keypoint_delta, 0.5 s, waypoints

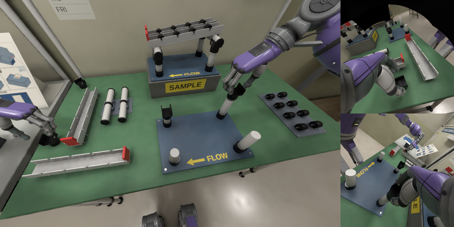R 224 253 300, 0 100 0, -98 0 -18, 31, tips 15 23 124, 23 69 125, 6 69 125, -10 43 56. L -446 344 180, 8 97 -25, -95 0 -31, 55, tips 15 -12 124, 24 -82 126, 7 -81 126, -10 -40 66. Base. Head -11 52. Camera 1278, 0 79 61, 100 0 0

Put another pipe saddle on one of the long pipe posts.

R498509498486500500514500503t502517496i499491498m500491497r500500500 L500500499496500501505500503t500500500i500500500m500500500r500500500 B500500500 E500500
